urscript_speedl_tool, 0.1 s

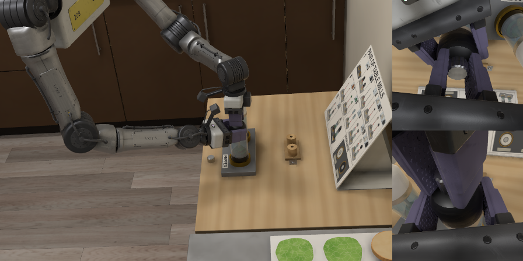R 5 1145 1630, 92 18 35, 36 0 -93, 55. L 4 1106 1630, 0 100 0, 19 0 98, 24. Base. Camera 2127, -6 57 82, 99 11 0

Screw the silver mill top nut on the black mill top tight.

speedl(in_tool([0.000, 0.000, 0.000, 0.00, 0.00, 0.00]), a=5) # right
rq_move(133) # right
speedl(in_tool([0.000, 0.000, 0.000, -0.01, 0.00, 1.97]), a=5) # left
rq_move(255) # left
set_base([0.000, 0.000, 0.00])
